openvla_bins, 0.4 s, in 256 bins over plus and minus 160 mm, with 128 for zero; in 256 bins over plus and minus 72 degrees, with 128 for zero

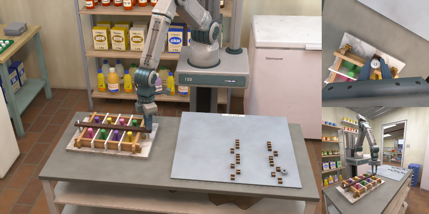R -52 75 1606, 3 84 53, 39 48 -78, 23. Base. Camera 1009, -3 -84 -54

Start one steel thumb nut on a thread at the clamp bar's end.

128 128 128 130 197 172 0 128 128 128
